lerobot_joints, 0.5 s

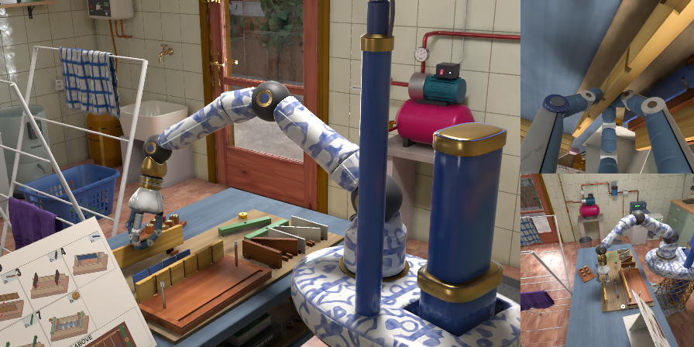R joints -11 52 27 74 -2 52 -162, 550 347 85, -7 35 -94, -98 -19 0, 7, tips 0 -16 147, 7 7 144, -7 7 144. Torso joints 508. Base. Camera -812 1000 785, 75 -58 -33, -62 -78 -2
{"j1.pos": -11.3, "j2.pos": 51.6, "j3.pos": 27.3, "j4.pos": 73.8, "j5.pos": -1.7, "j6.pos": 51.7, "j7.pos": -161.9, "grip.pos": 5, "thumb_x.pos": 0.0, "thumb_y.pos": -15.6, "thumb_z.pos": 146.8, "index_x.pos": 6.7, "index_y.pos": 6.7, "index_z.pos": 143.6, "middle_x.pos": -6.5, "middle_y.pos": 6.7, "middle_z.pos": 143.7, "t1.pos": 507.7, "forward.pos": 0.0, "left.pos": 0.0, "turn_left.pos": 0.0}

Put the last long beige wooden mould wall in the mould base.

{"j1.pos": -9.2, "j2.pos": 43.6, "j3.pos": 29.1, "j4.pos": 85.5, "j5.pos": -0.7, "j6.pos": 47.2, "j7.pos": -160.9, "grip.pos": 0, "thumb_x.pos": 0.0, "thumb_y.pos": -0.6, "thumb_z.pos": 138.8, "index_x.pos": 2.7, "index_y.pos": -3.4, "index_z.pos": 139.6, "middle_x.pos": -2.5, "middle_y.pos": -4.3, "middle_z.pos": 138.7, "t1.pos": 507.8, "forward.pos": 0.0, "left.pos": 0.0, "turn_left.pos": 0.0}
